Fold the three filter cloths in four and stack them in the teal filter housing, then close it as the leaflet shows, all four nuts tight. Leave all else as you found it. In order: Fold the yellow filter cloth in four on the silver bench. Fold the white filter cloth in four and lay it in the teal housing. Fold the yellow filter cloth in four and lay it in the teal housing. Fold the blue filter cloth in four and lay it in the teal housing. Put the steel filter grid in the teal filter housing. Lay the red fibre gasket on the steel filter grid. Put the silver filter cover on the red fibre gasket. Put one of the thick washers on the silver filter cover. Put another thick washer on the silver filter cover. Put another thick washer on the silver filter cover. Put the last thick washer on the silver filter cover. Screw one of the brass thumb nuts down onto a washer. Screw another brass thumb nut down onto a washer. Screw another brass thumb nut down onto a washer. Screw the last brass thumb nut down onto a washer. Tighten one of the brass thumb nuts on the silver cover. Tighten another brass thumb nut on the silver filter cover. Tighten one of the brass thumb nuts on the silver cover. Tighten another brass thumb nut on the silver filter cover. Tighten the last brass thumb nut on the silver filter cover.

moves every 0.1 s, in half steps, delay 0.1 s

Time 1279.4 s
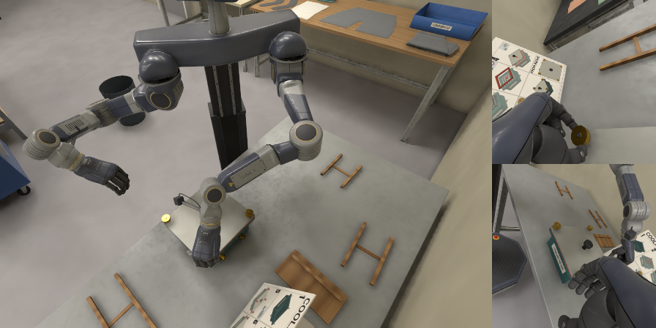C550 R382670376499600500600501494040t515519624i521574626m504574625r487575622l472576609e359647444 L457700323500600500525500597011t515471624i515435625m507456573r490459565l479461559e536633381

Lt502480493i504521492m500500497r500500497l501499497
Lt502477492i504524491m500500497
Lt503474490i505527489m500500497r500500497l500500498
Lt503471489i505530487m500500497l500500498
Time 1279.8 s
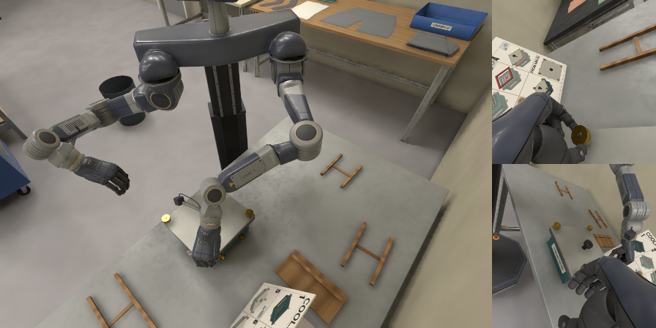C550 R382670376499600500600501494040t515519624i521574626m504574625r487575622l472576609e359647444 L458700323500600500525500597010t515470624i515435625m507456569r490459561l479460555e536633381

Lt503470488i506531486m500500497r500499497l500500498
Lm500500497l500499498
Lm500500497r500499498
hold
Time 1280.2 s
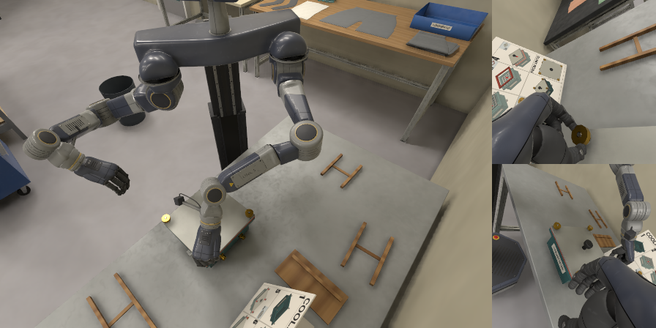C550 R382670376499600500600501494040t515519624i521574626m504574625r487575622l472576609e359647444 L458700323500600500525500597009t515469624i515435625m507456565r490459558l479460552e536633381

Lm500499499r500499499l500499499
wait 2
L496498504498504502500
L494498506498508502500
L492498506500510500500
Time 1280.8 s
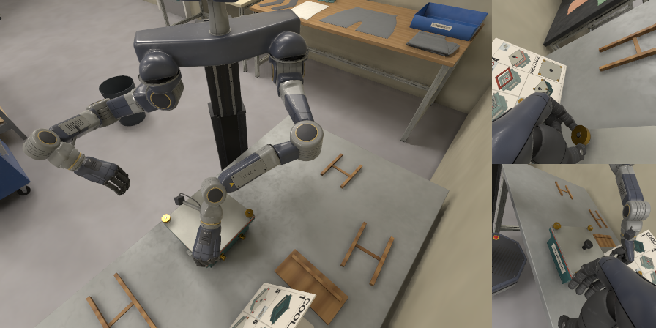C550 R382670376499600500600501494040t515519624i521574626m504574625r487575622l472576609e359647444 L458700323500600499527501596009t515470624i515435625m507455563r490458556l478459551e536633381

L490498506500510500500
hold
L490498506500504502500
hold
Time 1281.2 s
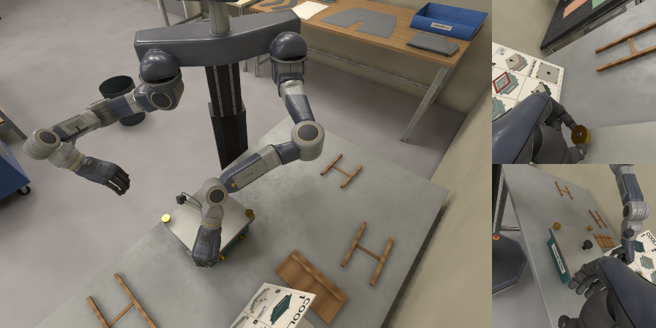C550 R382670376499600500600501494040t515519624i521574626m504574625r487575622l472576609e359647444 L458700323500600499531501595010t515470624i515435625m507455563r490458556l478459551e537633381

hold
Lt505462481i508539479r499499499
Lt505461479i508540477
Lt506460479i509541477
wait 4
L488496508500504502500
L484496509500506502500
L482498509500508502500
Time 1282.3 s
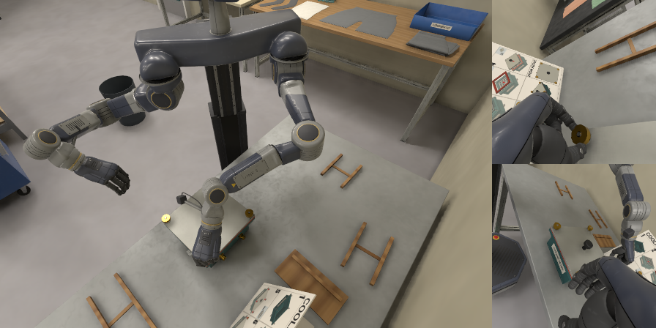C550 R382670376499600500600501494040t515519624i521574626m504574625r487575622l472576609e359647444 L458700324500600499531501595009t516469623i515435625m507455563r490457556l478459551e537633381

L480498511
L480496511500506502500
L478498511500508502500
L476498513
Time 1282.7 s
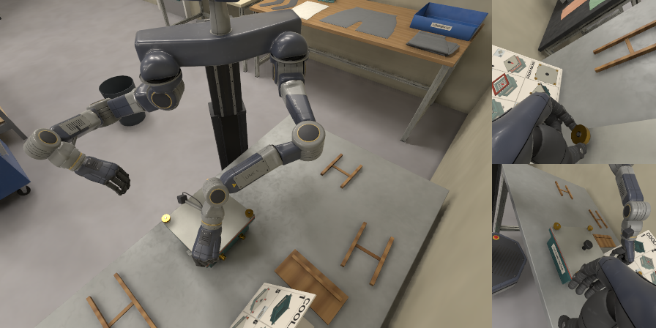C550 R383670376499600500600501494040t515519624i521574626m504574625r487575622l472576609e359647444 L458700324501600499533501594009t516469624i515435625m507455563r490457556l478459551e537633381

L474496513
L474498513502506502500
hold
L474496513500506504500
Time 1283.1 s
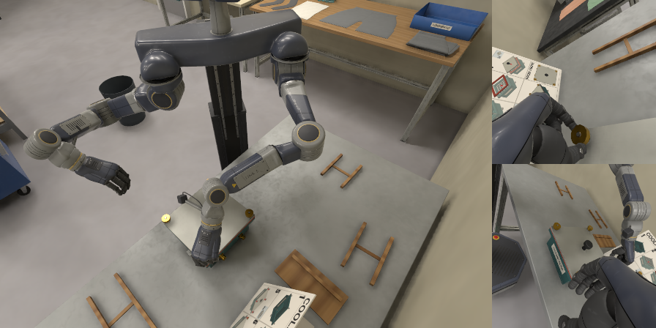C550 R383670376499600500600501494040t515519624i521574626m504574625r487575622l472576609e359647444 L458700324501600499534500594009t516469624i515435625m507455563r490457556l478459551e536633381

hold
hold
L474498513500510504500
L473498515500516504500
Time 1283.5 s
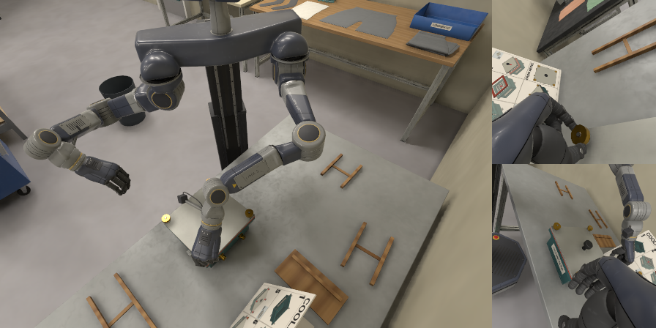C550 R383670376499600500600501494040t515519624i521574626m504574625r487575622l472576609e359647444 L458700324501600499535501594009t516469624i515435625m507455563r490457556l478459551e537633381

L471496515502518504500
L471496517502516504500
L469496517500512504500
hold
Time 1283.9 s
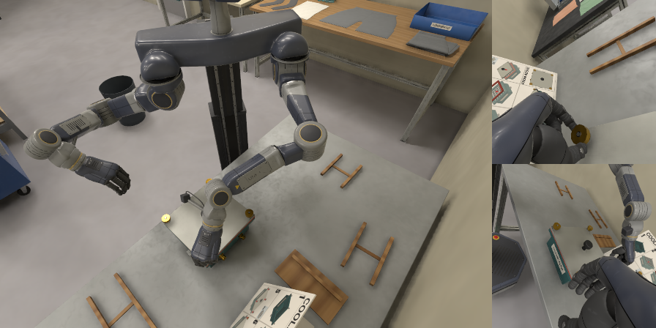C550 R383670376499600500600501494040t515519624i521574626m504574625r487575622l472576609e359647444 L458700323501600499542500591009t517469624i515435625m507455563r490457556l478459551e538634381

hold
L467498519
L465498519
L463496521
L461496522
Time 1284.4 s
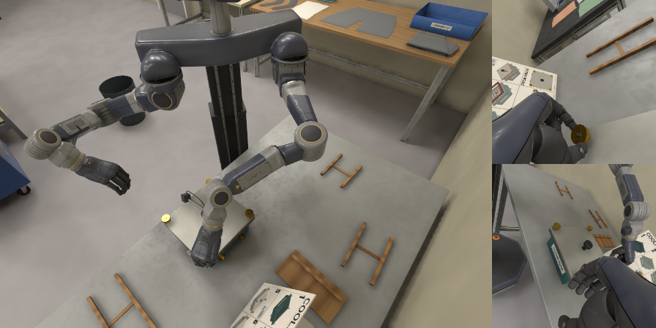C550 R383670376499600500600501494040t515519624i521574626m504574625r487575622l472576609e359647444 L458700323501600499542501591009t517469624i515435625m507455563r490457556l478459551e538634381

hold
hold
L459498524
L457498524
hold
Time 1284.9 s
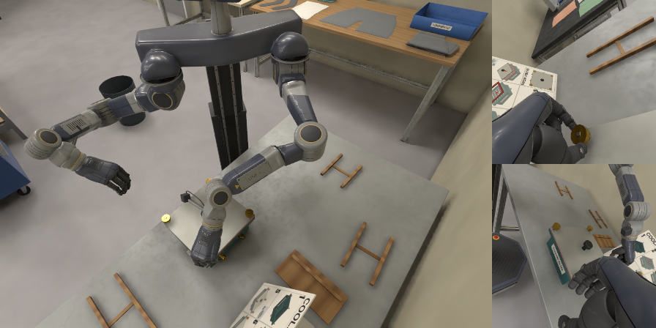C550 R383670376499600500600501494040t515519624i521574626m504574625r487575622l472576609e359647444 L458700324502600498542501591009t516469624i515434625m507455563r490457556l478459551e538634381

L455496526
Le482496497
hold
hold
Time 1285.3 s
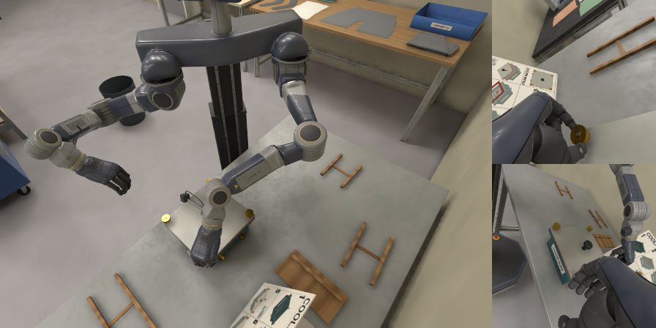C550 R383670376499600500600501494040t515519624i521574626m504574625r487575622l472576609e359647444 L457700324502600498541501591009t516469624i515434625m507455563r490457556l478459551e537633381

L459498522t504464481i508540479
L465498519t503470487i507534485
L471496517t502474490i505530488
L475498517t502478492i505526490
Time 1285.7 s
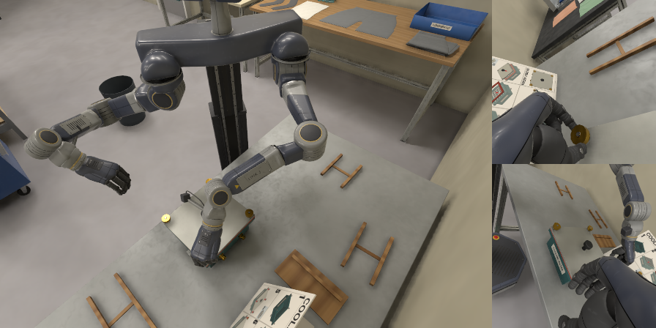C550 R383669376499600500600501494040t515519624i521574626m504574625r487575622l472576609e359647445 L457700324501600499542501591010t516469624i515434625m507455563r490457556l478459551e537633381

L479498515t501480493i504524492
L484498513t501481494i502523492
L500498504t508482494i502521493
L506498502t509482495i503520494
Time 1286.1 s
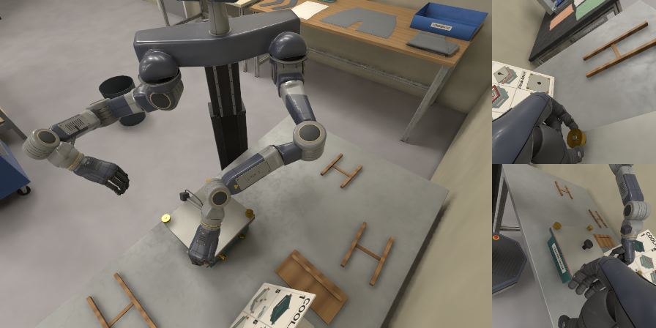C550 R382670377500600500600500493040t515519624i521574626m504574625r487575622l472576609e359647445 L456700324500600499544501590011t510471624i515434625m507455563r490457556l478459551e538633381

Lt509483495i503519494
hold
Li503518494
L504498504
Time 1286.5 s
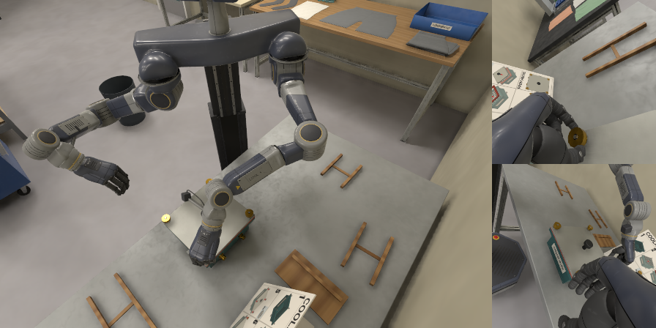C550 R382670376499600500600501494040t515519624i521574626m504574625r487575622l472576609e359647444 L456700324499600499545501589011t513471624i515434625m507455563r490457556l478459551e539633381

Lt505488497i502514496
Lt501496499i500505499
Lt499501500i499500500
Lt500502500i500498500
Lt500504500i500498500
Lt500505500i500497500
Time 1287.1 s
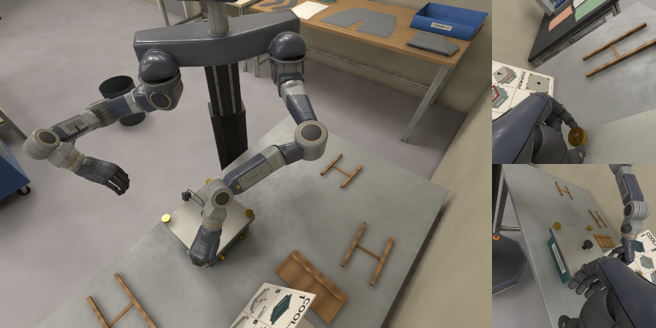C550 R382670376499600500600501494040t515519624i521574626m504574625r487575622l472576609e359647444 L456699324499600499545501589014t512472624i515431626m507455563r490457556l478459551e540634381

Lt501508500i500493499m500501505r500502504l500500503
Lt502507500m500502507r500501504l500501503
Li500497500m499502507r500502507l501502506
Lm499500506l501501503
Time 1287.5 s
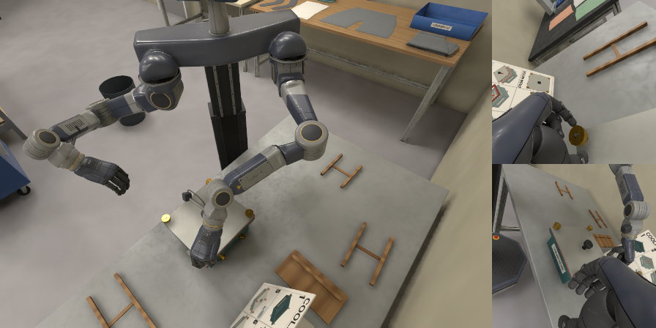C550 R382670376499600500600501494040t515519624i521574626m504574625r487575622l472576609e359647444 L457700324500600499545501589025t514480624i515424625m507457569r490459559l478459554e540634381

Lr500500503l500500503
Lt501500501i500501500m500499503r500500502l500500502
Lr500500502
L502494502
L502488502r500500502l501500501
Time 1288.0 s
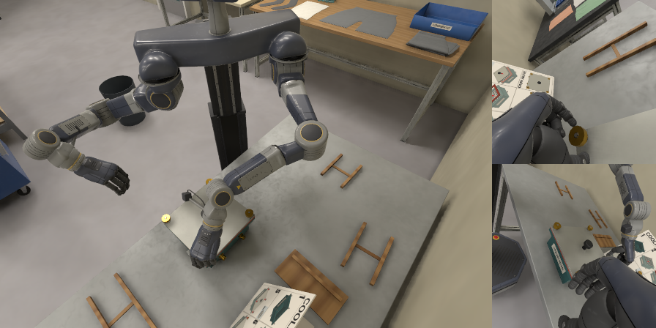C550 R382670376499600500600501494040t515519624i521574626m504574625r487575622l472576609e359647444 L457700324500600499545501589026t515482624i515425626m506457574r490459565l478460558e540633381

L502480502r500500501
L502476504
L502472504l500501501
L500474502
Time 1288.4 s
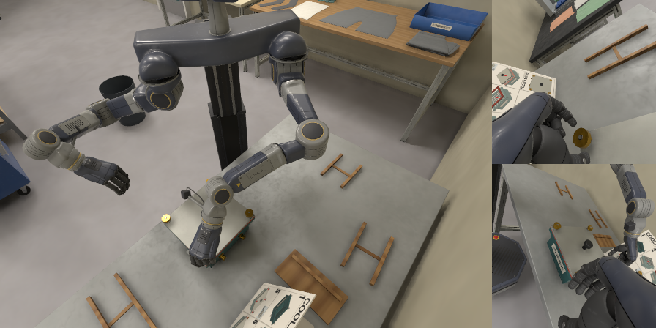C550 R382670376499600500600501494040t515519624i521574626m504574625r487575622l472576609e359647444 L457696324500600499545501589026t515481625i515425626m506456574r490460566l479460559e540632381

L500482502
hold
L502498504
hold
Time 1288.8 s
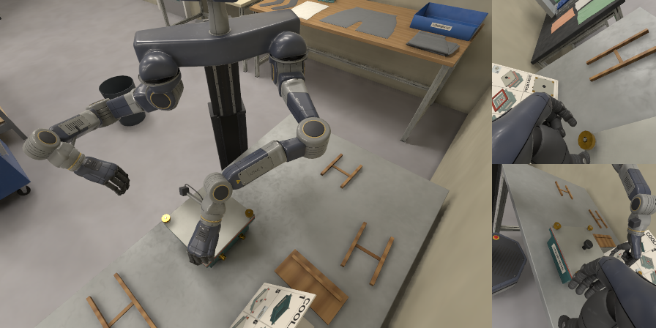C550 R382670376499600500600501494040t515519624i521574626m504574625r487575622l472576609e359647444 L457692324500600499545501589026t515481625i515425626m506456574r490460566l478461560e540630381

L500500504t500499500i500501500
L492498510500504500500e494492498
L483496519500508500500
L471492531500512500500i500501500
L464492539502514500500
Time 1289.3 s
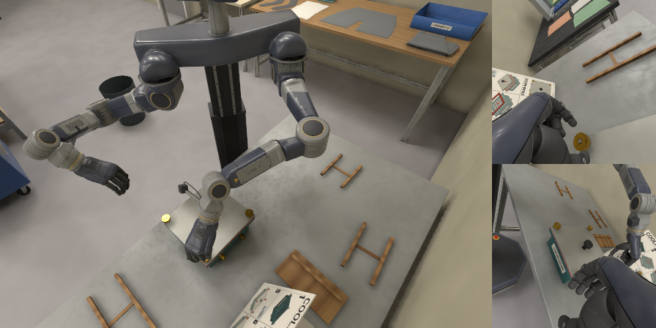C550 R382670376499600500600501494040t515519624i521574626m504574625r487575622l472576609e359647444 L454692327500600499548501587025t515481625i515425626m506456574r490460566l478461560e540629381

L456494546500518498500
L450494550500520500500
L448496552500520500500e470496497
L450498552500520500500e468494497
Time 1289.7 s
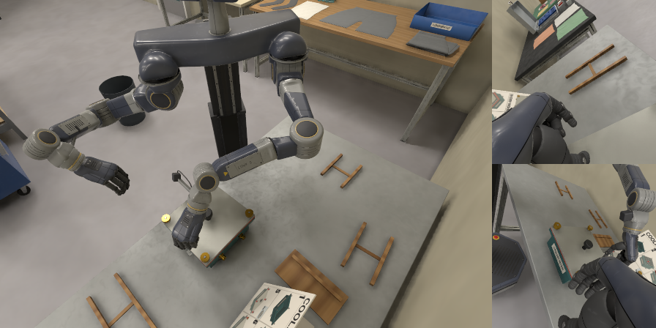C550 R382670376499600500600501494040t515519624i521574626m504574625r487575622l472576609e359647444 L443691336500600500560500580025t515481625i515426626m506456574r490460566l478461560e536630380

L448498552500520500500
L448500550500520500500
L450502550500520500500
L450504550500520502500
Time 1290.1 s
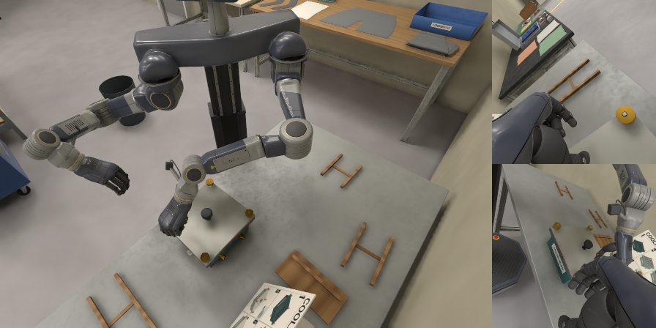C550 R382670376499600500600501494040t515519624i521574626m504574625r487575622l472576609e359647444 L432691347501600500572500570025t515481625i515426626m506456574r490460566l478461560e529629380

L454506548500518502500e468504503
L460506542500516500500e466500503
L469504533500512500500
L479504525500508500500
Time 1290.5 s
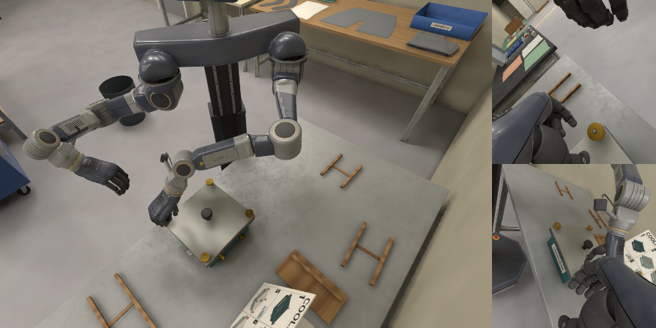C550 R382670376499600500600501494040t515519624i521574626m504574625r487575622l472576609e359647444 L422693356500600500580500560025t515481625i515426626m506456574r490460566l478461560e522630381

L488502512
L498498504
hold
hold
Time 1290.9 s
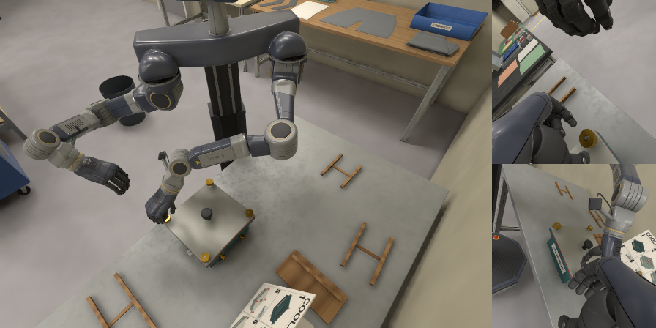C550 R382670376499600500600501494040t515519624i521574626m504574625r487575622l472576609e359647444 L419693358500600500582500558025t515481625i515426626m506456574r490460566l478461560e519631381

L502502504
L502508504
L502514504
L502516502
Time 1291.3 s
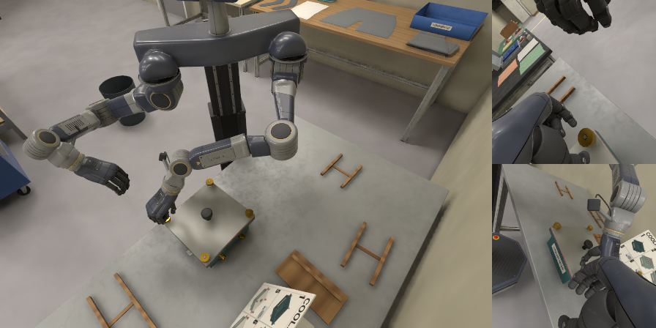C550 R382670376499600500600501494040t515519624i521574626m504574625r487575622l472576609e359647444 L420694359500600500581500558025t515481625i515426626m506456574r490460566l478461560e519632381

L500518502
L500520502500502500500
L502516502
L502508502
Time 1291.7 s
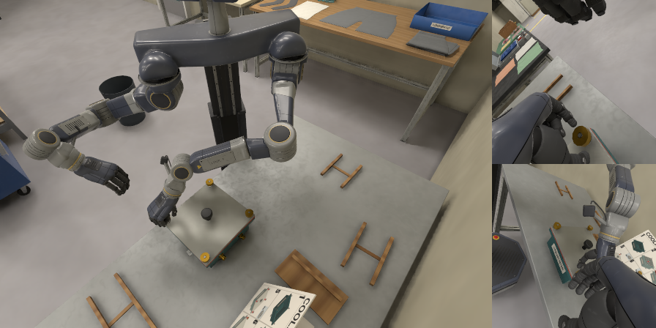C550 R382670376499600500600501494040t515519624i521574626m504574625r487575622l472576609e359647444 L419699359501600500582499557025t515481625i515426626m506456574r490460566l478461560e518634382

hold
L502500504
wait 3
Lt500494500i500505500
hold
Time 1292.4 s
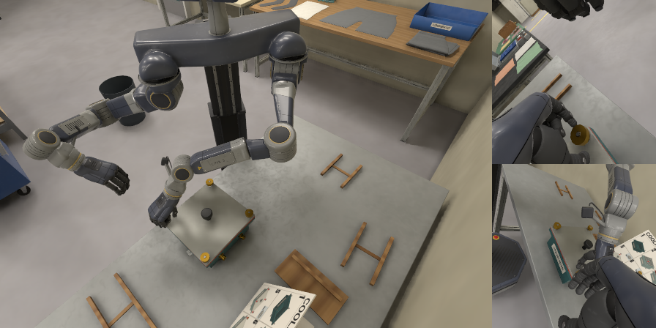C550 R382670376499600500600501494040t515519624i521574626m504574625r487575622l472576609e359647444 L419700359501600500582499557025t515481625i515426626m506456574r490460566l478461560e518635382

Lt500495500i500506500
Lt500495500i500506500
Lt500495500i500506500
Lt500495500i500501500
